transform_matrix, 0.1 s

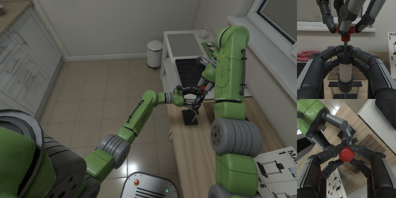R 561 -155 306, 0 0 -100, 86 -51 0, 11, tips 19 -13 145, 18 14 145, -18 14 145, -18 -14 145. L 557 -152 242, 28 -96 0, -96 -28 0, 2, tips 18 7 146, 18 -12 146, -18 -22 146, -18 20 146. Base. Camera 103 16 811, 55 13 -82, 22 -97 0
right matrix: 0.511 0.859 0.003 0.561 0.859 -0.511 0.001 -0.155 0.002 0.002 -1.000 0.306; gripper: 0.011; thumb: 0.019 -0.013 0.145; index: 0.018 0.014 0.145; middle: -0.018 0.014 0.145; ring: -0.018 -0.014 0.145
left matrix: -0.003 -0.961 0.277 0.557 0.002 -0.277 -0.961 -0.152 1.000 -0.003 0.003 0.242; gripper: 0.002; thumb: 0.018 0.007 0.146; index: 0.018 -0.012 0.146; middle: -0.018 -0.022 0.146; ring: -0.018 0.020 0.146
base: 0.000 0.000 0.000

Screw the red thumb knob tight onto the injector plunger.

right matrix: 0.013 1.000 0.001 0.561 1.000 -0.013 0.002 -0.155 0.002 0.001 -1.000 0.304; gripper: 0.021; thumb: 0.018 -0.020 0.146; index: 0.018 0.019 0.146; middle: -0.018 0.020 0.146; ring: -0.018 -0.020 0.146
left matrix: -0.001 -0.961 0.278 0.558 0.002 -0.278 -0.961 -0.152 1.000 0.000 0.002 0.242; gripper: 0.000; thumb: 0.018 -0.006 0.141; index: 0.018 0.004 0.139; middle: -0.017 -0.003 0.139; ring: -0.017 0.005 0.141
